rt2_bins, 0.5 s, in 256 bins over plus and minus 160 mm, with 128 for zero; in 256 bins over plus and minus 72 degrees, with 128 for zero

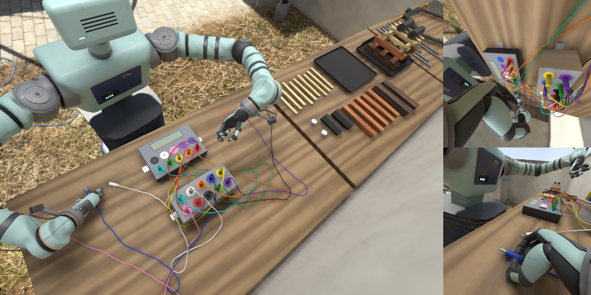R 379 -296 818, -58 6 -81, 10 100 0, 1, tips 15 28 89, 17 47 90, 5 37 61. L 590 109 1030, 41 -91 -9, 68 24 69, 11, tips 14 -23 90, 14 -56 91, 6 -37 62. Base. Camera 758 -167 1584, -25 41 -88, 68 72 14

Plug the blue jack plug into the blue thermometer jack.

0 141 153 157 133 117 133 255 127 123 132 127 133 132 128 128 126 128 128 128 128 128 128 222 128 128 128 128 128 128 128 128 128 128 128 128
